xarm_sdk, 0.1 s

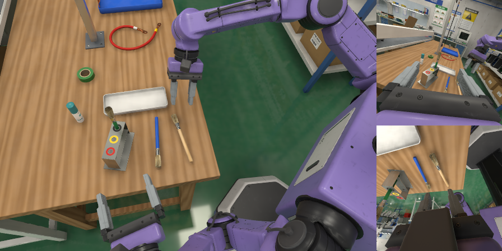R 522 78 146, -26 44 -86, -70 -70 -15, 43. L 429 384 224, 87 -48 -7, -47 -87 12, 94. Camera 255 409 750, 28 -40 -87, -78 -63 3
right.set_servo_cartesian([522.0, 78.0, 145.8, -170.3, 29.2, -40.2])
right.set_gripper_position(386)
left.set_servo_cartesian([429.2, 383.8, 223.7, 121.2, -82.2, 30.1])
left.set_gripper_position(850)

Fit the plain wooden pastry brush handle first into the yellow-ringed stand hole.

right.set_servo_cartesian([527.1, 90.6, 117.2, -176.9, 24.8, -33.7])
left.set_servo_cartesian([429.0, 383.6, 223.6, 120.8, -82.2, 30.3])
